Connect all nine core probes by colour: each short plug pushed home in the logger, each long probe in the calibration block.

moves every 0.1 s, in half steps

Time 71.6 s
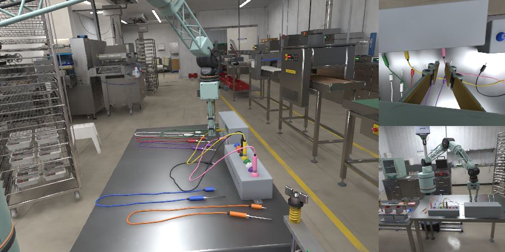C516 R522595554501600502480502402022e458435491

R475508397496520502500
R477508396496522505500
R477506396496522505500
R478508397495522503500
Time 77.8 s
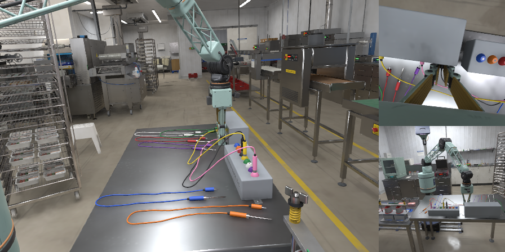C516 R532601538499600500503500400012e467436482

R522500502
R517500501
R512500502
R504500501
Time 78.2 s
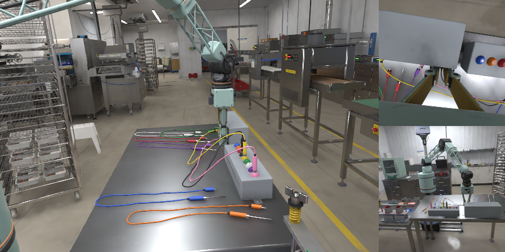C516 R533601538499600500503500400012e468437482

R499500502
R497500500
hold
hold
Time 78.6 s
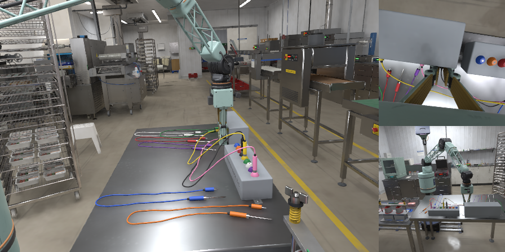C516 R533601538500600500503500400012e468436482

R498500499498500499510
hold
hold
hold
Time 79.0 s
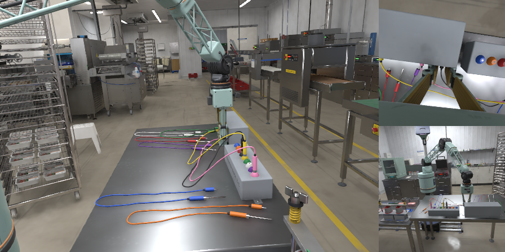C516 R533601538501600500503500400022e467436482

hold
hold
R500488500
R497466500502500501500
R487456503510504500500
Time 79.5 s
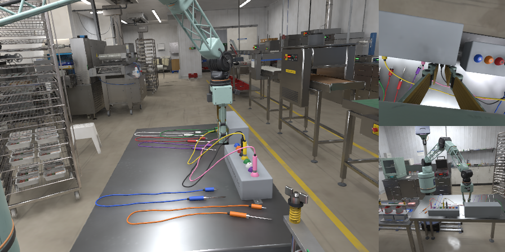C516 R532597538500600501503501400022e466433481

R474468507523510498500
R466484511531514494500
R461494512532516490500
R464500512527516486500
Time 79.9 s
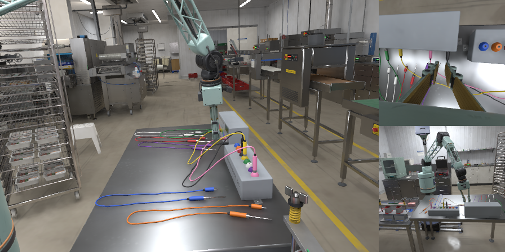C516 R524594541509597522493522403022e463419476

R466502511518516481500
R468502510512514482500
R475502508506510487500
R489502501500506490500
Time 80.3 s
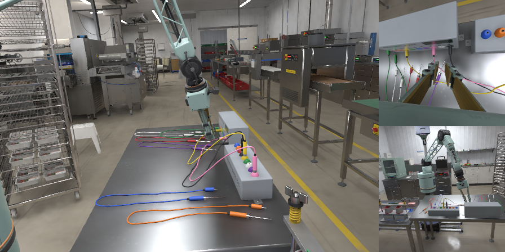C516 R519594543523593528488531406022e456413479

R490502502498502493500
R489500507499502494500
R491500508501502496500
R491502505501502496500
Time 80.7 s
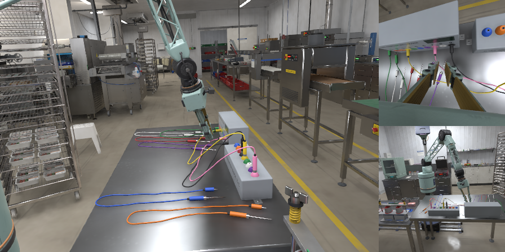C516 R517594544528592527488532406022e453412481

R492502501499502494500
R493502499498504493500
R494502498498504493500
R491504498497504495500
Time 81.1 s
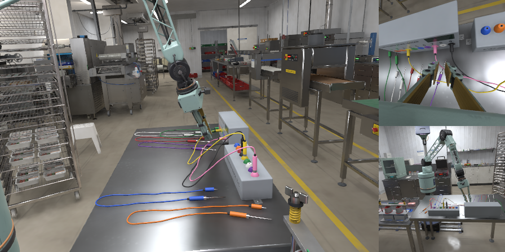C516 R516594544533591526487532406022e451412484

R492502501498502493500
R482502509494504485500
R470504517490508474500
R462508518485510467500
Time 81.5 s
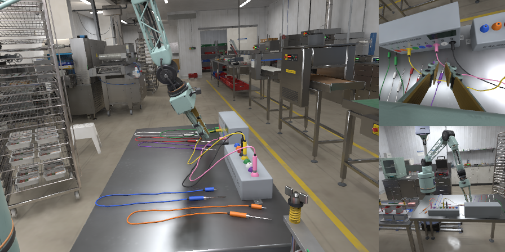C516 R511595547545587521487529405022e444413490

R463506517482510465500
R467504515479512465500
R466506516477512465500
R469508519477514465500
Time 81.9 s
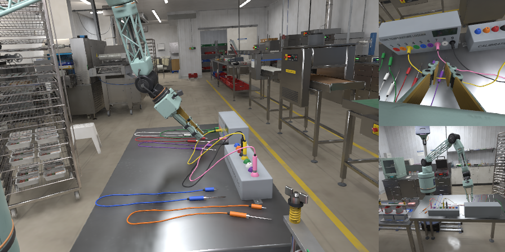C516 R505595550563577507487520403022e429420507

R470508517477516468500
R470510517477516468500
R472510518476518470500
R471512520479520472500
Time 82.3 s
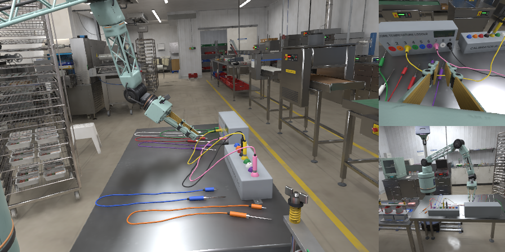C516 R498598554578560485477506403022e415436522

R471512520482522478500
R475516515485516483500
R483520512492510488500
R491516505
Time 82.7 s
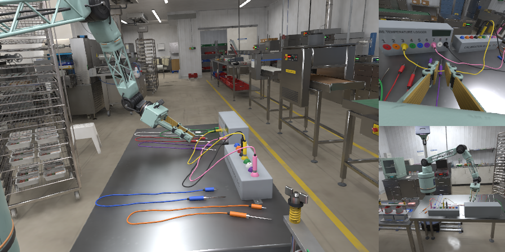C516 R494601557581551471466500406022e406452530

R497508503500500497500
hold
hold
R502514501
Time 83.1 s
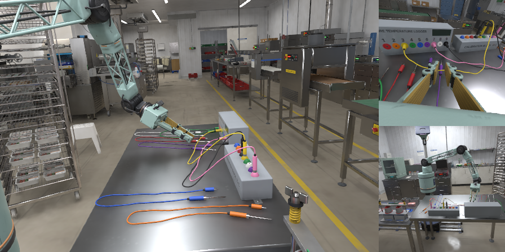C516 R494602557582550471466500406022e406454531

R503528500
R504540498
R507538498
R521526494
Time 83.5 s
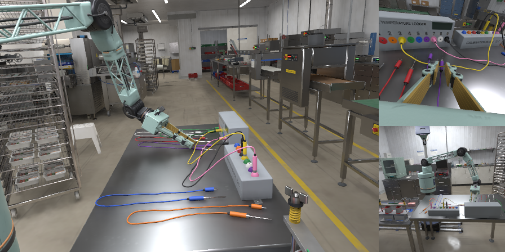C516 R495610557582550471466500406022e407461532

R532512490
R529506490
R518508494
hold
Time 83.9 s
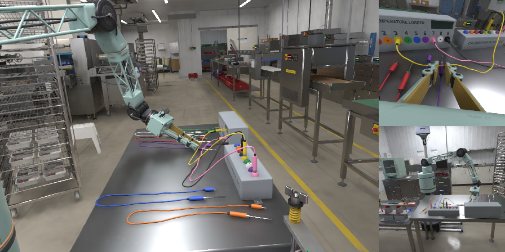C516 R500611555581550471466500406022e411463531

hold
hold
hold
hold
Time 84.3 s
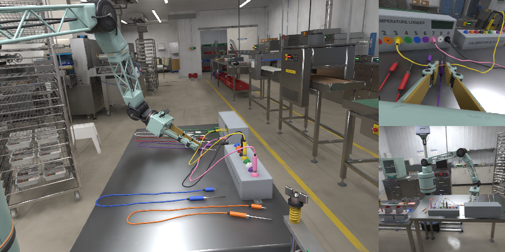C516 R500611555582550471466500406022e411463531

R500502500500500500478
hold
hold
hold
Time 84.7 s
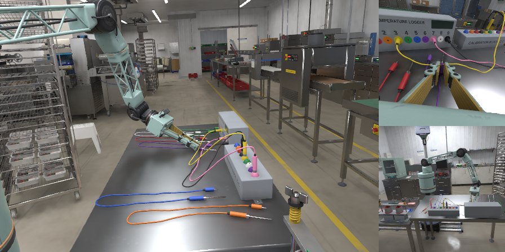C516 R500612555582550471466500406013e411464531

hold
hold
R479496501499494504500
R459490503498488509500
R448478501500482516500
